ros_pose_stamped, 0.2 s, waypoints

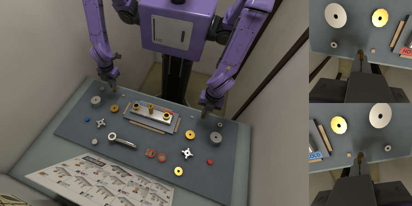R 385 -222 104, 0 -1 -100, 2 -100 1, 7. L 369 269 105, 0 0 -100, 3 -100 0, 7. Base. Camera 798 199 744, -50 -22 -83, -38 92 -2
right_pose: {position: {x: 0.3851, y: -0.2219, z: 0.1039}, orientation: {x: 1.000, y: 0.011, z: 0.001, w: 0.004}}
right_gripper: {position: 0.0067}
left_pose: {position: {x: 0.3693, y: 0.2688, z: 0.1050}, orientation: {x: -1.000, y: -0.015, z: -0.002, w: 0.001}}
left_gripper: {position: 0.0067}
base: {forward: 0.0000, left: 0.0000, turn_left: 0.000}

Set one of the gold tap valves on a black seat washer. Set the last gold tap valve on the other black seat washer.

right_pose: {position: {x: 0.4047, y: -0.1703, z: 0.1273}, orientation: {x: 1.000, y: 0.011, z: 0.001, w: 0.003}}
right_gripper: {position: 0.0000}
left_pose: {position: {x: 0.3924, y: 0.2174, z: 0.1285}, orientation: {x: -1.000, y: -0.015, z: -0.001, w: -0.001}}
left_gripper: {position: 0.0002}
